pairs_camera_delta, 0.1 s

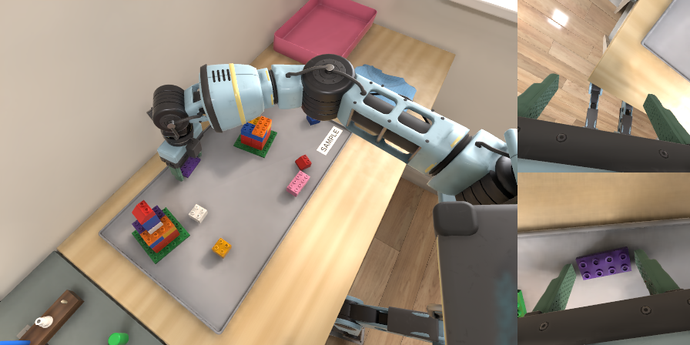R -186 -22 738, -5 51 86, 44 -76 47, 77. L -42 294 298, -4 51 86, 24 -83 50, 110. Base. Camera 1431, 4 -51 -86

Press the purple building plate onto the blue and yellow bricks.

R: position x=+0 y=+0 z=+0 grip=-25 | L: position x=+0 y=+0 z=+0 | base forward=+0 left=+0 turn_left=+0.0
